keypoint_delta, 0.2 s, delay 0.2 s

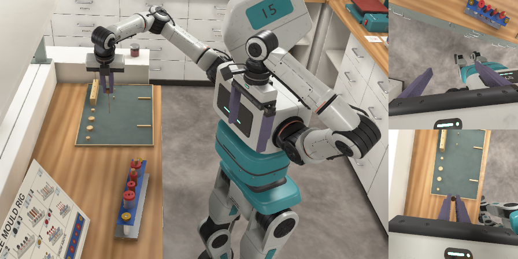R -260 893 1419, -3 95 31, 100 1 7, 14. L 192 715 957, 0 100 0, -47 0 88, 128. Base. Camera 1169, 4 60 80, 100 -7 0

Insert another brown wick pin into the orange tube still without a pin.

R531496405517500501491500497 L500500499500500501500501501 B500500500
